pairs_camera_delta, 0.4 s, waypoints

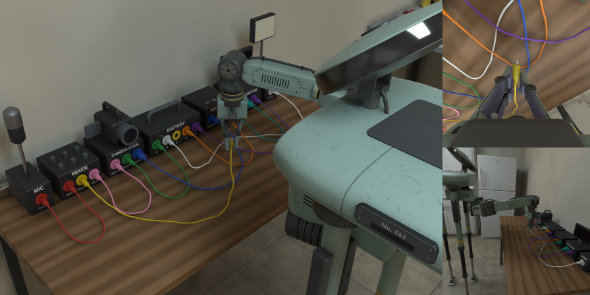R 31 -17 1508, 0 84 55, 100 0 0, 12. Base. Camera 905, 0 -83 -55

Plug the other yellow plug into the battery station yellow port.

position x=-90 y=-9 z=+36 rotation rx=+0.4 ry=-21.3 rz=-13.8 grip=-12 | base forward=+0 left=+0 turn_left=+0.0
